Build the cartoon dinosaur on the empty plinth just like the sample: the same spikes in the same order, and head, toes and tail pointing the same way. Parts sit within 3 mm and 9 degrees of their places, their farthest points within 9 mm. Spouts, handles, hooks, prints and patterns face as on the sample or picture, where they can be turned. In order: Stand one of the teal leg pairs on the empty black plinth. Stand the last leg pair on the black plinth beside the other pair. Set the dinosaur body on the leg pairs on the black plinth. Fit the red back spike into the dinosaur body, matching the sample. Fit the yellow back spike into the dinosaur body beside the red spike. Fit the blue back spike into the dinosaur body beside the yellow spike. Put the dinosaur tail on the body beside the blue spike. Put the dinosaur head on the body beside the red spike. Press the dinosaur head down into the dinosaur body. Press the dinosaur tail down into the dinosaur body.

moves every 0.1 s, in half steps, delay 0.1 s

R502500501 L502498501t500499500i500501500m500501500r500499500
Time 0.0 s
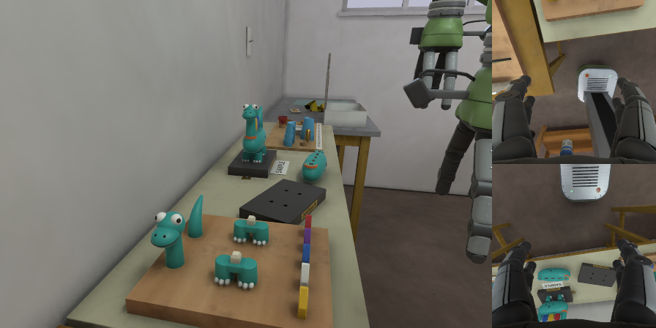C519 R595518414500600500464500407126t518426647i518574647m482574647r482426647e668479409 L562537324500600500536500593126t518574647i518426647m482426647r482574647e636493316

R489498502500492500500t500506500i500494500m500494500r500506500 L490496499500508500500t500494500i500506500m500506500r500494500
R466498507500480500500t500512500i500489500m500489500r500511500 L469492498500522500500t500488500i500512500m500512500r500488500
R440498513500462500500t500511500i500489500m500489500r500511500e439500506 L449490495500538500500t500489500i500511500m500511500r500489500e473498503
R422500517500444500500t500509499i500490499m500490499r500510499e458502504 L434488496500554500500t500491500i500511500m500511500r500489500e432502506
R413500518499434502500t500506500i500489500m500489500r500511500 L425484495500564500500t500494500i500511500m500511500r500489500
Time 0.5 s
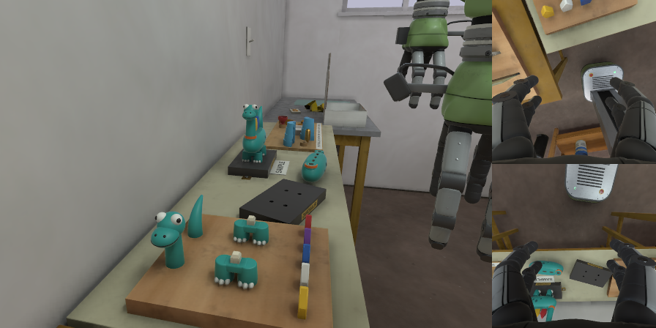C519 R587518416500600500483500401108t518438647i518562647m482562647r482438647e661479409 L555536324500600500554500584107t518562647i518438647m482438647r482562647e631492317

R411498519500434500500t500505500i500489500m500489500r500511500 L424482494500566500500t500495500i500511500m500511500r500489500
R422496517501444503500t500505500i500490500m500490500r500510500 L436484495499554502500t500495500i500511500m500511500r500489500
R442498514501460503500t500507500i500496500m500496500r500504500 L451488495499540502500t500493500i500511500m500511500r500489500
R468496508499476502500t500508500i500496500m500496500r500504500 L472490496499524502500t500492500i500511500m500511500r500489500
R490496503t500499500i500495500m500495500r500505500 Lt500492500i500511500m500511500r500488500
